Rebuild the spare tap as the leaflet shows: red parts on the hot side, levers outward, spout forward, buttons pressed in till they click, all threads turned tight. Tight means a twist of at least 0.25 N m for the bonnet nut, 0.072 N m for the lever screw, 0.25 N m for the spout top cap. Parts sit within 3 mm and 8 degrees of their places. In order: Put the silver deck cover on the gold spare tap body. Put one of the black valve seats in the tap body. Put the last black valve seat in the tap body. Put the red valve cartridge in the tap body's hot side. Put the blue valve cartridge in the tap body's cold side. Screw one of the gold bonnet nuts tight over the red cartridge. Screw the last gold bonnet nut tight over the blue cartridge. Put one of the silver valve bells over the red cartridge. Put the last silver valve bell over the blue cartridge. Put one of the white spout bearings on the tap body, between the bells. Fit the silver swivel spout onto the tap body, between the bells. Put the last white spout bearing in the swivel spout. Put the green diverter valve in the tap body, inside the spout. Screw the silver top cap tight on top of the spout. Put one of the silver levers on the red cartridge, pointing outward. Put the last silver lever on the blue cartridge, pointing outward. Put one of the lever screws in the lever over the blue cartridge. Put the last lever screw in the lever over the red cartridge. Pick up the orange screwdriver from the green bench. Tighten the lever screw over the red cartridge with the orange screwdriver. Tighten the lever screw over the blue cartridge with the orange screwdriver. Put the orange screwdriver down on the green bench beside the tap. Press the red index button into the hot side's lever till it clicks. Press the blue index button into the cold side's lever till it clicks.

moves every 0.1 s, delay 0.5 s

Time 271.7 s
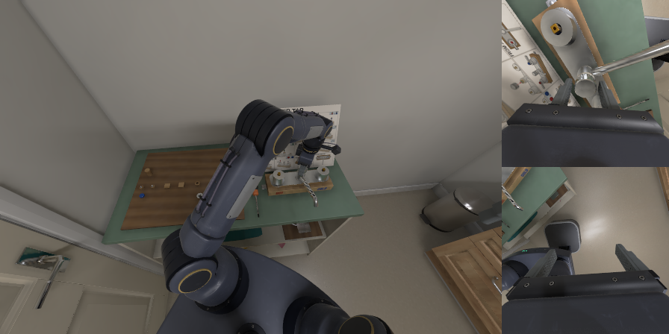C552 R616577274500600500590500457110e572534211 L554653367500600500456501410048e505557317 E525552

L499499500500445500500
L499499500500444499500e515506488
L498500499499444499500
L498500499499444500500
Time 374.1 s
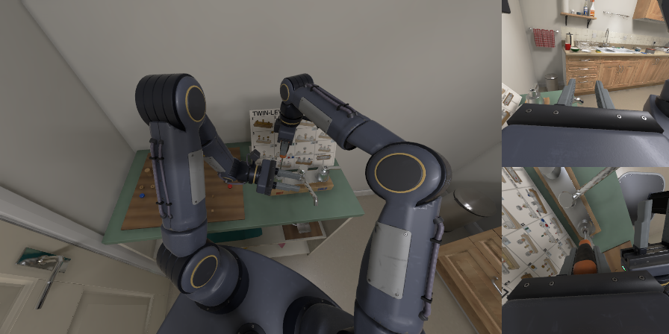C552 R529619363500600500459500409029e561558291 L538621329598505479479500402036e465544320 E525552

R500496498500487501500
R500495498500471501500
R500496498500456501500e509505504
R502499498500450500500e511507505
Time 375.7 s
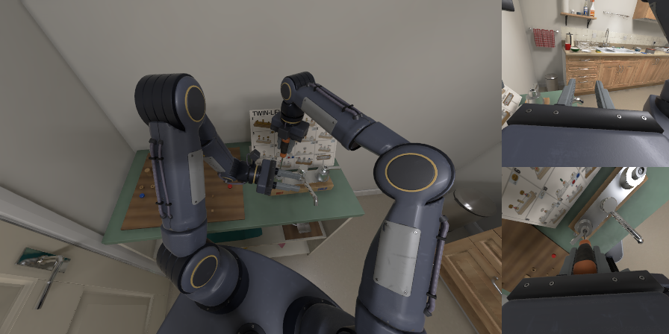C552 R530618363500600500586500449029e567561294 L538621329598505479479500402036e465544320 E525552

R500499500500448500500
R500500500500448500500
R500499499500448500500
R500499499500449500500
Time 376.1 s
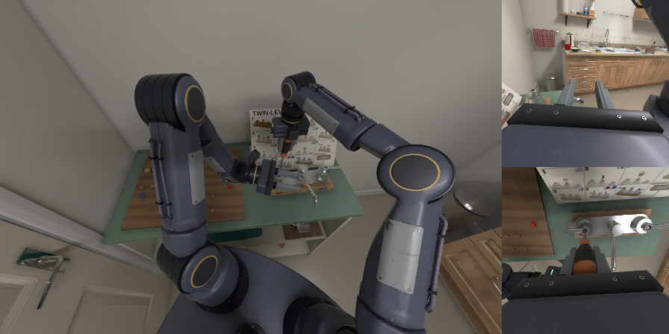C552 R530618363500600500597500523029e569564295 L538621329598505479479500402036e465544320 E525552

R500499499500448500500e503509505
R500499499501449500500
R500499499501448500500
R499499499500448500500
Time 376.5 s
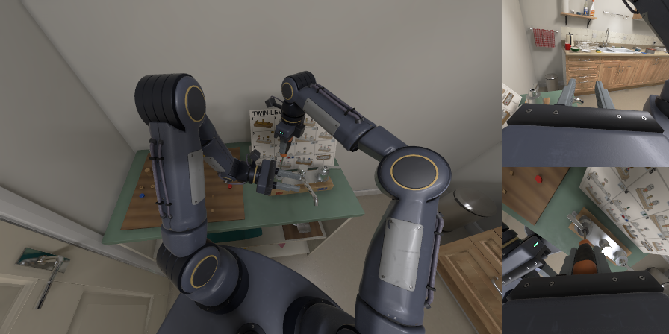C552 R530618363500600500554500584029e571567297 L538621329598505479479500402036e465544320 E525552

R498500499500452500500
R499502499500461500500e502508504
R500504498500478500500
R501504498500510500500
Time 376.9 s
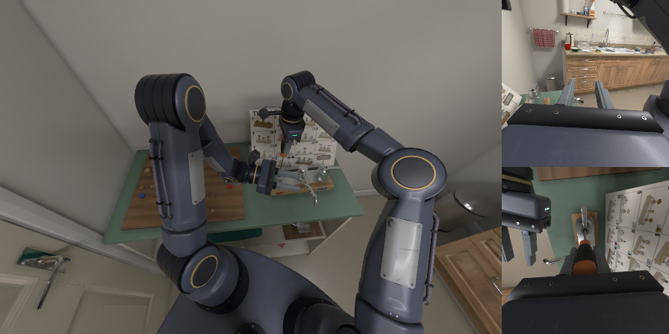C552 R530618364500600500490500600029e572570298 L538621329598505479479500402036e465544320 E525552

R501501499500539501500
R501501499500552501500
R500501498500554500500e499497498
R500501498500556500500
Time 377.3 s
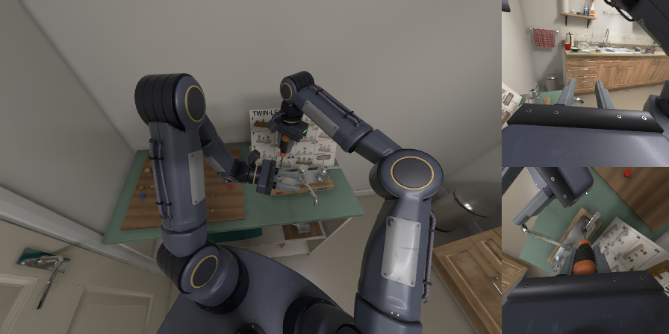C552 R530619364500600500422500563029e573572299 L538621329598505479479500402036e465544320 E525552

R500501498500556500500
R500501498500556500500
R500501498500555500500
R500501498500555500500e498497498
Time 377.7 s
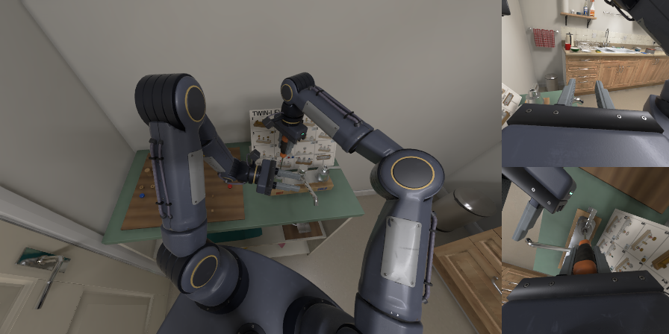C552 R530619364500600500453500588029e572571299 L538621329598505479479500402036e465544320 E525552

R500501497500555500500
R500501497500556500500
R500501497500554500500
R499501498500556500500
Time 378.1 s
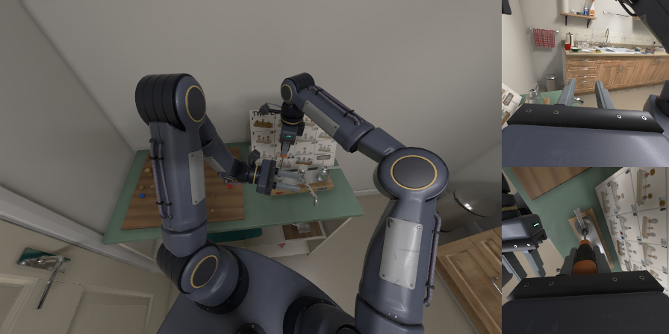C552 R530619364500600500523500597029e571568297 L538621329598505479479500402036e465544320 E525552

R499501498500556500500e496496498
R499501498500555500500
R499501498500556501500
R499501498500555500500
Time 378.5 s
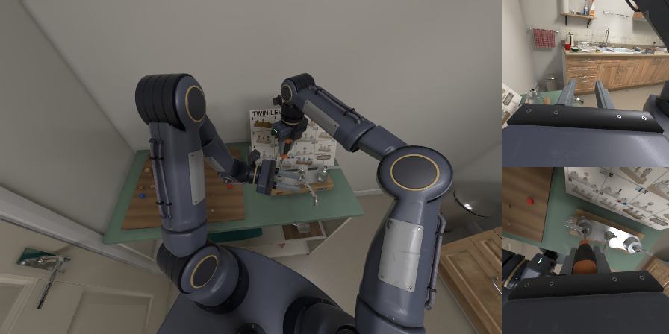C552 R530619363500600500591500543029e570565296 L538621329598505479479500402036e465544320 E525552

R499501498500556500500
R499501498500555500500
R499501499500555500500e494498499
R499501499500556500500
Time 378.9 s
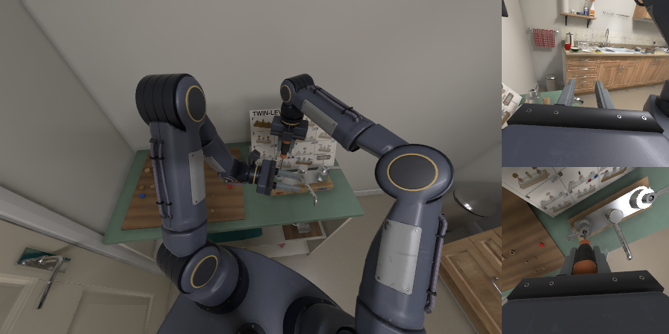C552 R530620363500600500593500463029e568563294 L538621329598505479479500402036e465544320 E525552

R499501499500555500500
R499501499500556500500
R499501499500551500500
R500501499500533501500
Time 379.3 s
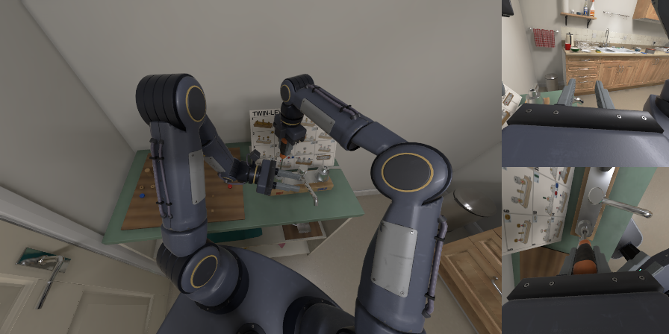C552 R530620363500600500538500408029e564559293 L538621329598505479479500402036e465544320 E525552

hold
hold
R499501498500501500500
hold
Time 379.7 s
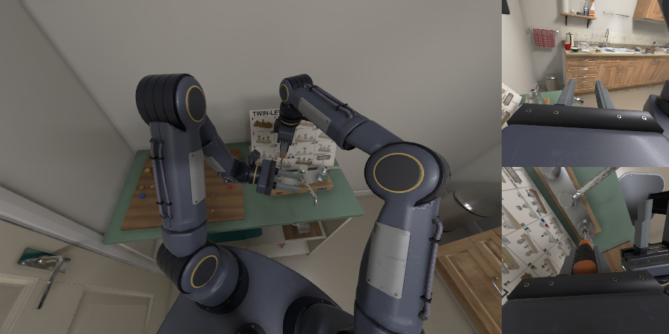C552 R529620363501600500469500405029e561558292 L538621329598505479479500402036e465544320 E525552

hold
R500498499500495501500
R500496498500486501500
R500495498500471501500e507505503
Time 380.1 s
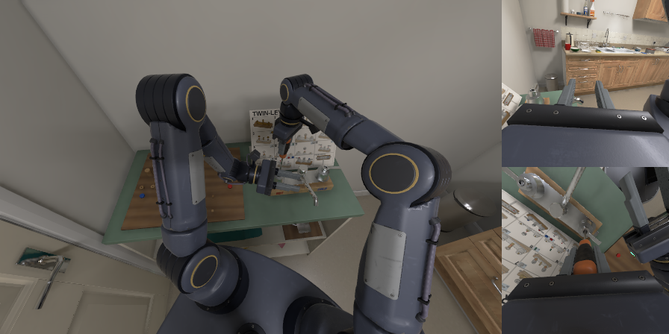C552 R529620363500600500435500424029e559557291 L538621329598505479479500402036e465544320 E525552

R500497498500457500500e509507504
R501499498500450500500
R501499498500449500500
R502499498500449500500
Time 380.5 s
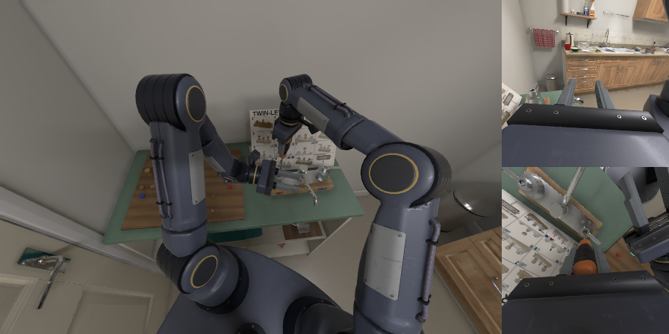C552 R529620363501600500437501423029e559557291 L538621329598505479479500402036e465544320 E525552

R501499498500448500500
R501499498500448500500
R502499498500449500500e508507506
R502499498500448500500
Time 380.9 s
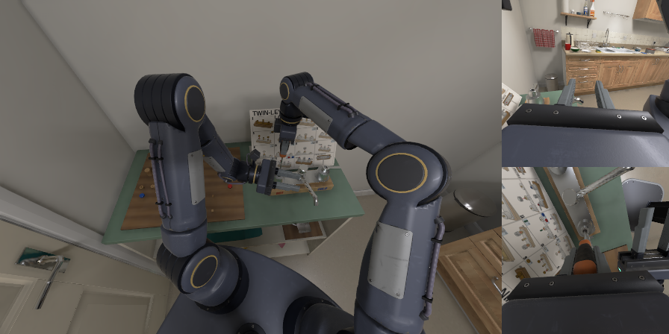C552 R529618363500600500489500401029e562558292 L538621329598505479479500402036e465544320 E525552

R501499499500448500500
R500499499500448500500
R500499499500448500500
R501499499500449500500e506509506
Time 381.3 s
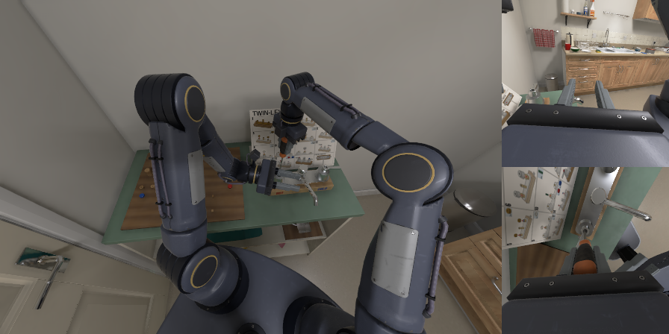C552 R530618363500600500560500420029e565560293 L538621329598505479479500402036e465544320 E525552

R502499499500449500500
R501500500500449500500
R500499500500448500500
R500499499500449500500
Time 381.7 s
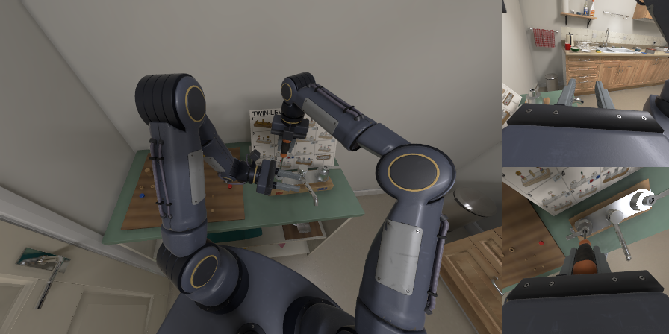C552 R530618363500600500599500485029e568563294 L538621329598505479479500402036e465544320 E525552

R500499499500448500500e504509505
R500499499501449500500
R500499500501449500500
R500499499500449500500
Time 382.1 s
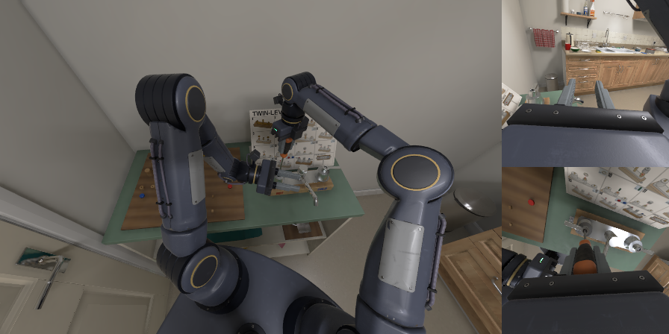C552 R530619363500600500581500558029e570566296 L538621329598505479479500402036e465544320 E525552

R499499499500449500500
R499499499500449500500e502509505
R499500499500451500500
R500503499500462500500
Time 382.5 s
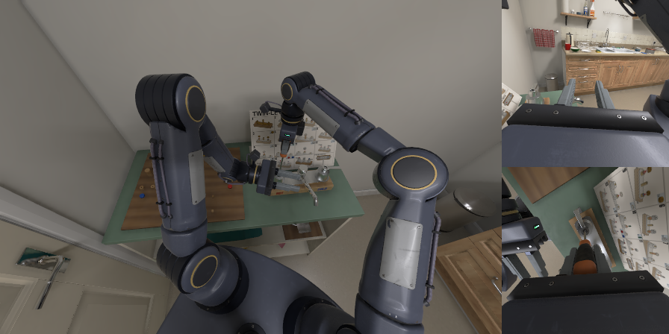C552 R530619364500600500527500596029e572569298 L538621329598505479479500402036e465544320 E525552

R500504498500478500500
R500503498500510500500
R500501498500538501500
R501501498500551501500e499497498
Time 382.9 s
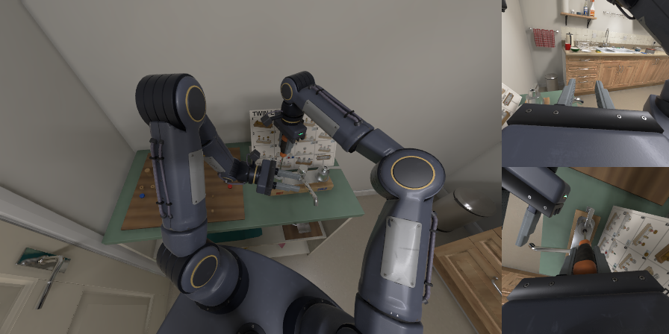C552 R530618364500600500445500583029e572571299 L538621329598505479479500402036e465544320 E525552

R500501498500555500500
R500501498500556500500
R500501498500556500500e498495497
R500501498500556500500
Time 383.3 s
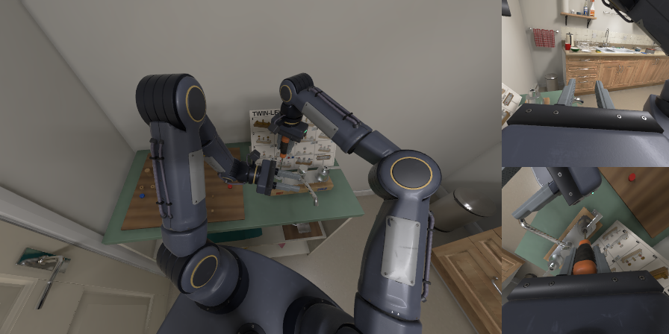C552 R530620364501600500425501566029e573572300 L538621329598505479479500402036e465544320 E525552

R500501498500555500500
R500501498500556501500e499495497
R500501497500555501500
R500501497500556500500
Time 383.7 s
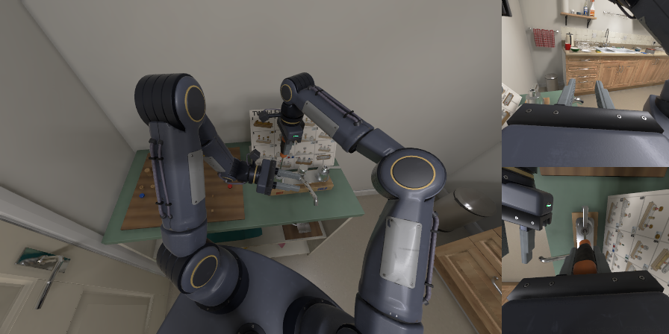C552 R530619364500600500491500600029e572569298 L538621329598505479479500402036e465544320 E525552

R499501498500554500500
R499501498500556500500e496496498
R499501498500556500500
R499501498500555500500
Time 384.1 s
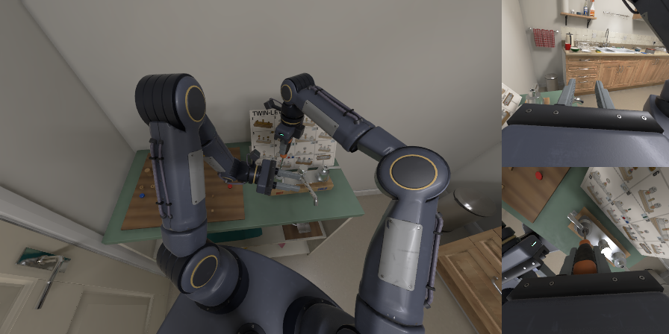C552 R530619364500600500566500575029e571567297 L538621329598505479479500402036e465544320 E525552

R499501498500556500500
R499501498500555500500
R499501498500555500500e494497498
R499501498500557500500
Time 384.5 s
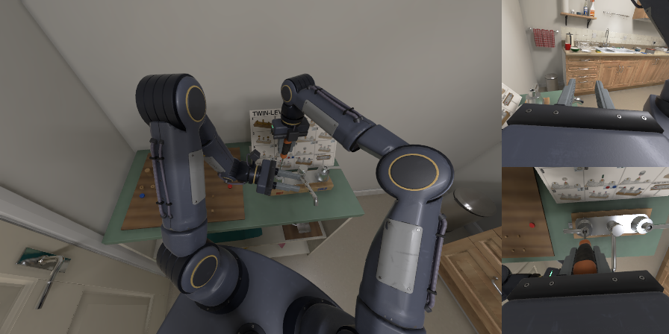C552 R530620363500600500600500503029e569564295 L538621329598505479479500402036e465544320 E525552

R499501498500556500500
R499501499500556500500
R499501499500555500500
R499501499500555500500e493498499
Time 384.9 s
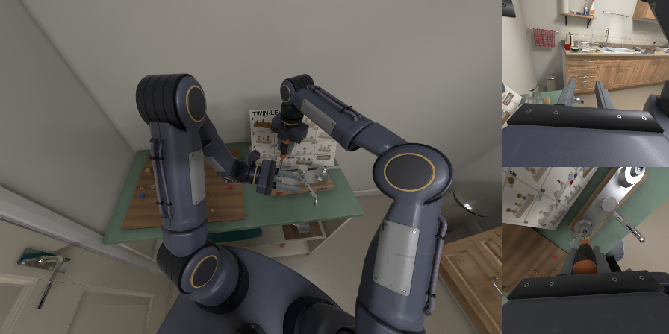C552 R530620363500600500578500438029e566561293 L538621329598505479479500402036e465545320 E525552

R499501499500553500500
R500501499500534501500
hold
hold
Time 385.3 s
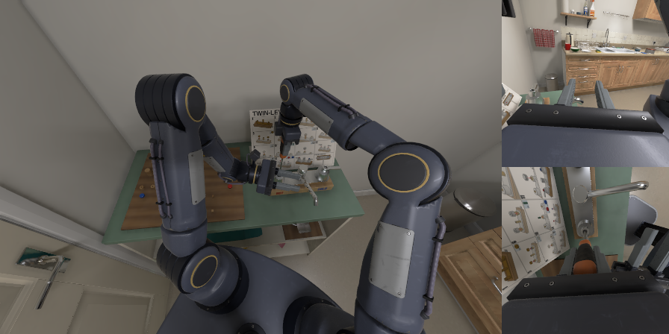C552 R529620363500600500498500400029e562559292 L538621329598505479479500402036e465544320 E525552

R499501498500501500500
hold
hold
R500498498500495501500
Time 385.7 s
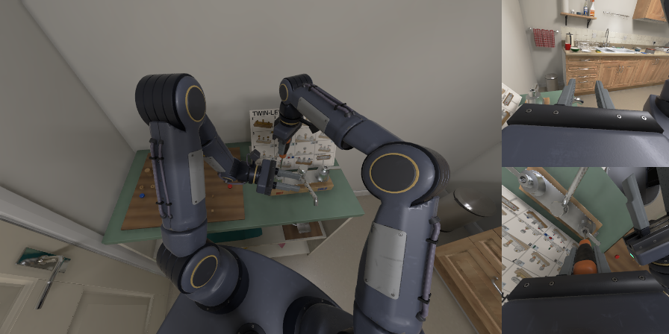C552 R529620363500600500436500423029e560557291 L538621329598505479479500402036e465544320 E525552

R500496498500487501500
R500495498499471501500
R500497498499457500500
R501499498500450500500
